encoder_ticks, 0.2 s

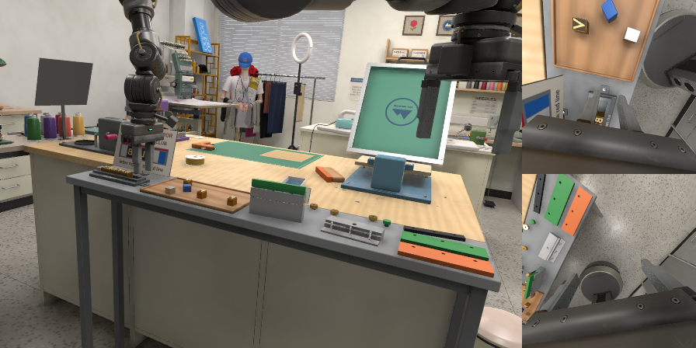R joints 29 -3 5 76 -19 -106 15, 585 -240 248, 0 0 -100, 0 -100 0, 110. L joints 42 56 -120 96 -18 -30 -111, 229 412 53, 1 0 -100, -74 -67 0, 31. Torso joints 945. Base. Camera 152 -589 295, 38 89 -24, 93 -37 8
2381,2015,2107,2915,1837,843,2216,110,2529,2681,681,3141,1841,1702,781,31,945,0,0,2048

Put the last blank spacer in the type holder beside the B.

2380,2015,2107,2917,1837,842,2216,110,2556,2608,710,3136,1749,1675,846,31,945,0,0,2048
